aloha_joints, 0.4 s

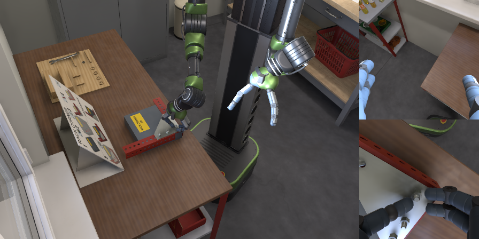R joints -38 17 58 -36 -91 -64, 469 0 62, 0 1 -100, -27 96 1, 15, tips 0 -16 129, 12 16 131, -12 15 130. L joints 28 3 134 49 -108 80, 511 338 434, 62 16 -77, 12 -99 -11, 126, tips 0 75 145, 12 -74 147, -12 -74 147. Torso joints 839. Base. Camera 1267 600 1229, -54 -39 -74, -63 78 4
[0.491, 0.054, 2.340, 0.848, -1.885, 1.403, 1.00, 0.000, 0.075, 0.145, 0.012, -0.074, 0.147, -0.012, -0.074, 0.147, -0.658, 0.297, 1.008, -0.629, -1.593, -1.109, 0.12, 0.000, -0.016, 0.129, 0.012, 0.016, 0.131, -0.012, 0.015, 0.130, 0.839, 0.000, 0.000, 0.000]

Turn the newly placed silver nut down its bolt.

[0.490, 0.054, 2.338, 0.848, -1.884, 1.402, 1.00, 0.000, 0.075, 0.145, 0.012, -0.074, 0.147, -0.012, -0.074, 0.147, -0.650, 0.073, 1.307, -0.626, -0.979, -2.037, 0.12, 0.000, -0.016, 0.129, 0.012, 0.016, 0.131, -0.012, 0.015, 0.130, 0.839, 0.000, 0.000, 0.000]
